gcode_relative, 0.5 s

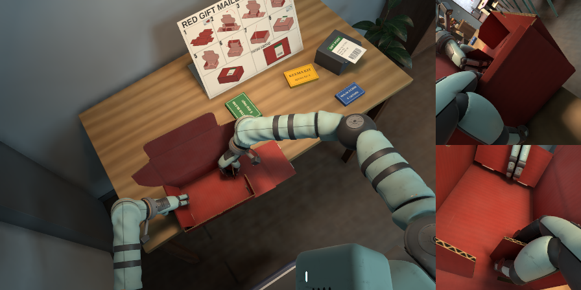R 530 -39 794, -31 -4 -95, 39 91 -16, 0, tips 14 34 103, 17 43 102, 3 44 102. L 531 175 802, 10 -10 -99, 7 99 -9, 43, tips 13 -19 103, 18 -75 105, 3 -75 105. Base. Camera 179 91 1811, 42 -13 -90, -51 -85 -12

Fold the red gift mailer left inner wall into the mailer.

T2 G91 G1 X0.1 Y1.4 Z-0.3 A1.3 B-0.8 C-0.1 S20.8
T2 M100 (thumb) 1.9 -25.0 -4.9
T2 M100 (index) -0.6 14.4 -0.3
T2 M100 (middle) -0.1 8.0 -1.1
